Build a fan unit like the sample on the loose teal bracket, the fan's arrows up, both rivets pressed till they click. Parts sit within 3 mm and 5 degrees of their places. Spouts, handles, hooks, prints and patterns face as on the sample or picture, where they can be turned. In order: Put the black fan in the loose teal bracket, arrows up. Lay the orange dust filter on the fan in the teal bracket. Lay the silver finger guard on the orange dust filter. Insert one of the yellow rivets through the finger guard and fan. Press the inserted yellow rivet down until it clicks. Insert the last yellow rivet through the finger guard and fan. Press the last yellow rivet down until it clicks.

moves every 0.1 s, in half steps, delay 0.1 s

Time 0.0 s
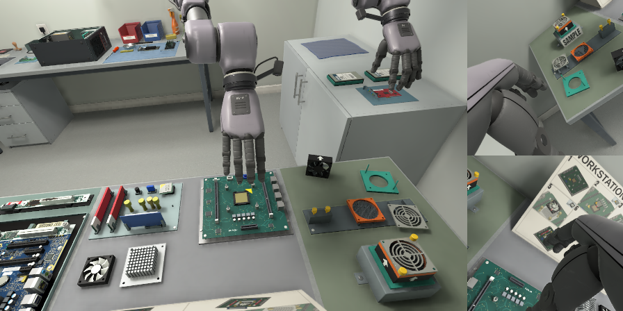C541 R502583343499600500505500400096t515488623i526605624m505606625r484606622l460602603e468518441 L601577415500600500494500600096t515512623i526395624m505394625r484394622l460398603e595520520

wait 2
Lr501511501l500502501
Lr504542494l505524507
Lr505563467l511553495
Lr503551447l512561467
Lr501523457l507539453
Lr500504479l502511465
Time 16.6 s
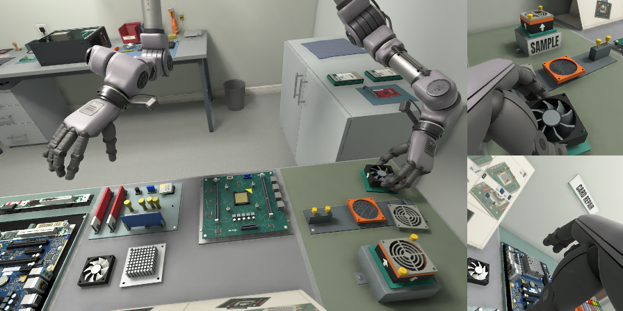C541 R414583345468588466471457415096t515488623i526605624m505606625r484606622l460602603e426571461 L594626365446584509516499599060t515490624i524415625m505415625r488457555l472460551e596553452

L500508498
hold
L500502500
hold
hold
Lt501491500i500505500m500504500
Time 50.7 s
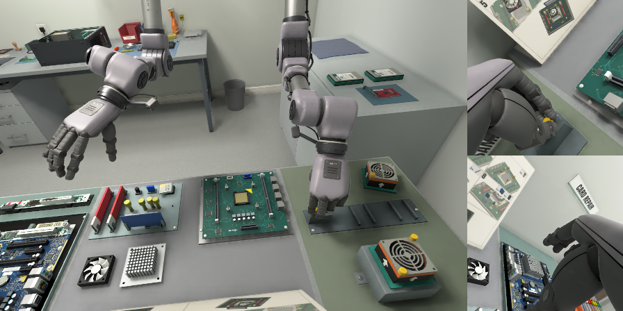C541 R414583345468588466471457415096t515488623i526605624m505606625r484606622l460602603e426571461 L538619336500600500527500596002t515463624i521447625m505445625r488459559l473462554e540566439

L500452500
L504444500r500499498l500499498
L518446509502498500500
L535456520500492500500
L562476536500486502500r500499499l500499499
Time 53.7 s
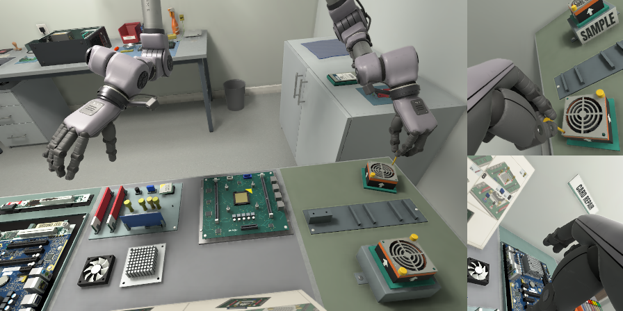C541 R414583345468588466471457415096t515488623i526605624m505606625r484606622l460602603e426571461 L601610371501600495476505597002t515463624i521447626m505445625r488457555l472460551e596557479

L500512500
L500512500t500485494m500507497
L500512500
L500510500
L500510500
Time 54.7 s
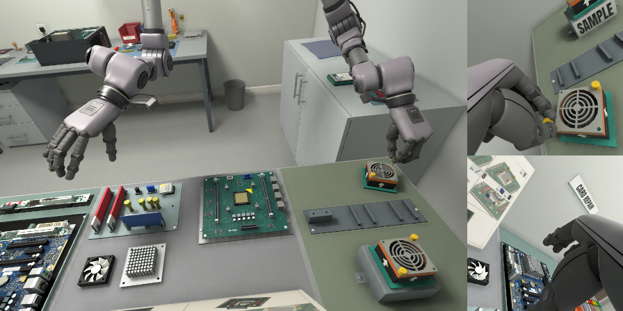C541 R414583345468588466471457415096t515488623i526605624m505606625r484606622l460602603e426571461 L601616371501600496476505597002t514463624i521447625m505445625r488457555l472460551e592560478

L500512500
L500512500
L500510500
L500506500
hold
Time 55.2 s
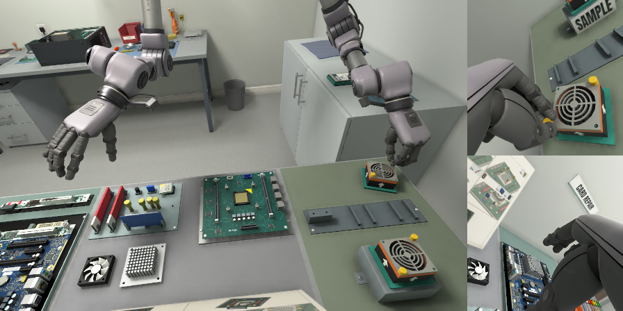C541 R414583345468588466471457415096t515488623i526605624m505606625r484606622l460602603e426571461 L601619371501600495476505597002t514463624i521447625m505445625r488457555l472460551e590561478

hold
Lt502489497i500506498
Lt502491497i500504498m500504498
Lt500497499i500502499m500501499
Lt499500500i500500499m500499500
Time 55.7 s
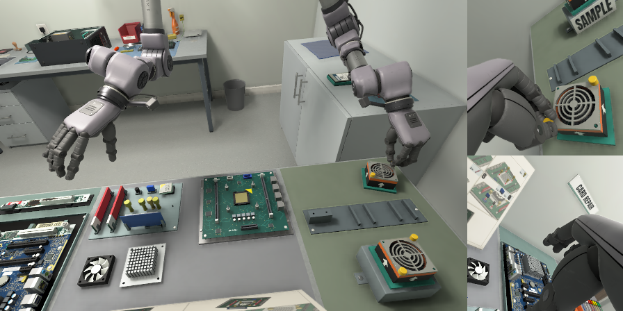C541 R414583345468588466471457415096t515488623i526605624m505606625r484606622l460602603e426571461 L601619371501600495476505597003t515463624i521446625m505444625r488457555l472460551e590561478

Lt499501500i500499500
Lt500501500m500499500
Lt500501500i500499500m500499500
Lt500503500i500497500m500497500
Lt500503500i500497500m500496500
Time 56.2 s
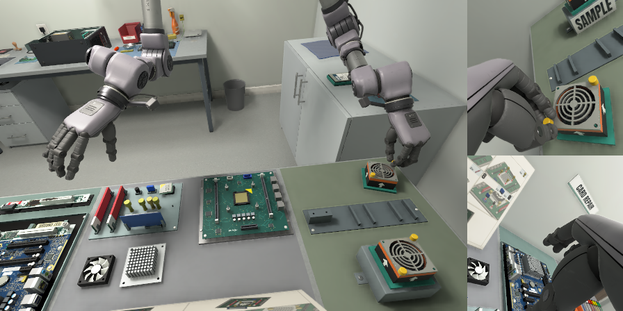C541 R414583345468588466471457415096t515488623i526605624m505606625r484606622l460602603e426571461 L601619371501600495476505597008t514466624i521444625m505442625r488457555l472460551e590561478

Li500497500r500500501l500500501
Lt501500500i500496500r500502504l500501504
L500498500t501500500i500496500r500501505l501502505
L500490500t501503500i501494500m500497500r500501505l501502506
L500480498r500501506
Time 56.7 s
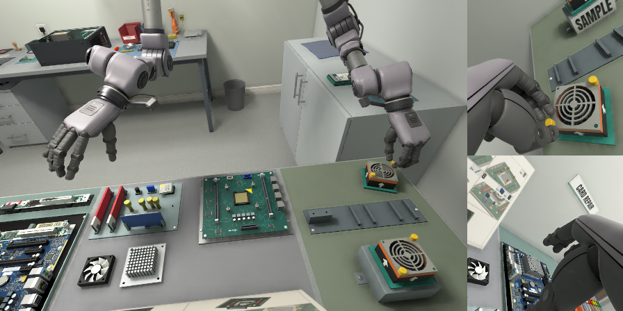C541 R414583345468588466471457415096t515488623i526605624m505606625r484606622l460602603e426571461 L601618371501600495476505597015t515468624i522438625m505438625r488458560l473462556e591561478

L505482490l500500503
L511490481r500501504l500500502
L513498477
L511502481
L504508492
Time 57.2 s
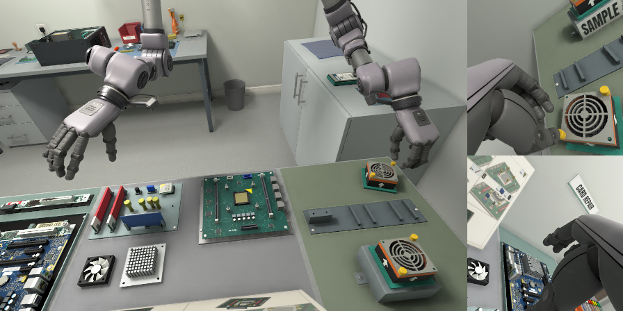C541 R414583344468588466471457415096t515488623i526605624m505606625r484606622l460602603e426571461 L603616367501600495476505597020t515471624i522435625m505436625r489460566l473463559e591561474

L500514500
L496516504
L496518506
L495522510
L495526512
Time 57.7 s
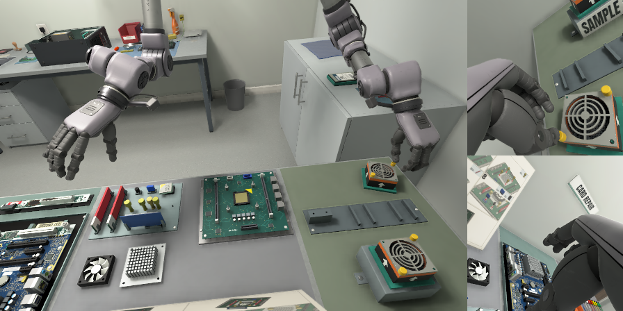C541 R415583344468588466471457415096t515488623i526605624m505606625r484606622l460602603e426571461 L603617367501600495476505597019t515470624i522435625m505436625r489460566l473463559e590561474

L495528510
hold
Lt501502502
hold
L496524508t501503502
L498516504
L500504500t502504502
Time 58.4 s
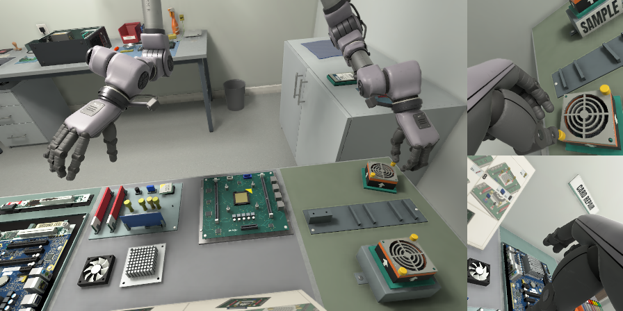C541 R415583344468588466471457415096t515488623i526605624m505606625r484606622l460602603e426571461 L603617367501600496476504597018t514469624i522435625m505436625r489460566l473463559e591561474

L502486498
L500470500t502506501i500499500m500498500
L494454508t500505500i500495500m500495500
L485452517t499507499i501492500m500491500
L474454531t499508499i501490500m500490500
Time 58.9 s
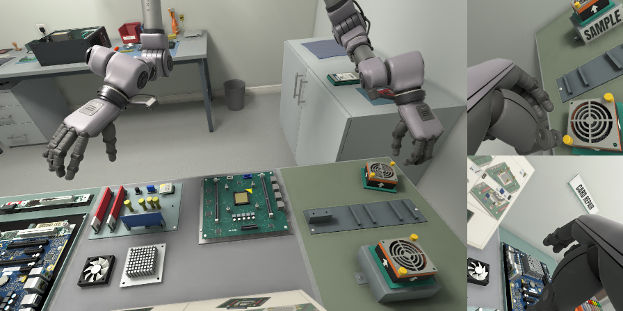C541 R414583344468588466471457415096t515488623i526605624m505606625r484606622l460602603e426571461 L602609368501600495476505597031t516477625i522431625m505431625r489460566l473463559e595558476

L468460538t499510499i501489500m500489500
L466462542t499511499i501489500m500489500
L466462542t500509500i501492500m500491500
L472468534m500495500
L479478525i500498500
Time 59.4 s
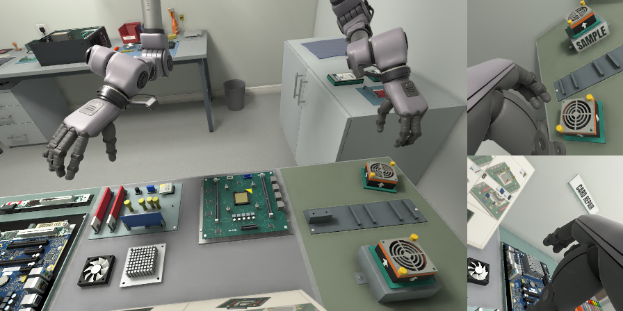C541 R414583345468588466471457415096t515488623i526605624m505606625r484606622l460602603e426571461 L594599378501600495476505597059t515490624i524417625m505416625r489460566l473463559e601552486

L487488513
L496496504
hold
hold
hold
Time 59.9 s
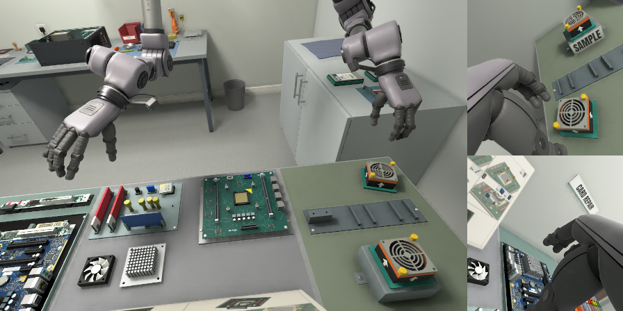C541 R414583345468588466471457415096t515488623i526605624m505606625r484606622l460602603e426571461 L592597380501600495476505597060t515491625i524416625m505416625r489460566l473463559e602551487

hold
hold
hold
hold
hold
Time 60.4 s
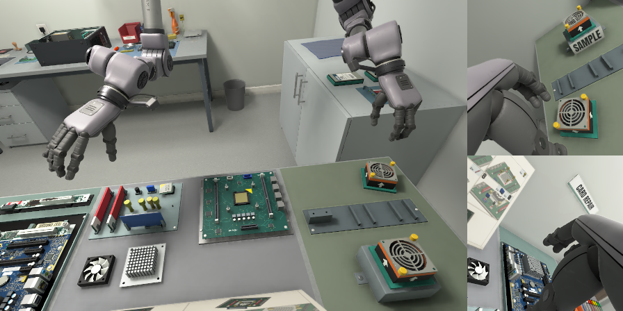C541 R414583345468588466471457415096t515488623i526605624m505606625r484606622l460602603e426571461 L592597380501600495476505597060t515491625i524416625m505416625r489460566l473463559e602551487

hold
hold
hold
hold
hold
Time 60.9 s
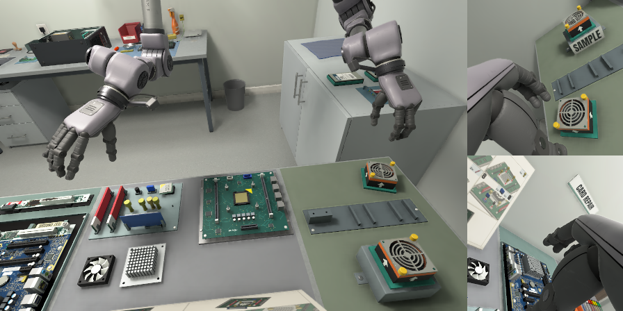C541 R414583345468588466471457415096t515488623i526605624m505606625r484606622l460602603e426571461 L592597380501600495476505597060t515491625i524416625m505416625r489460566l473463559e602551487

done
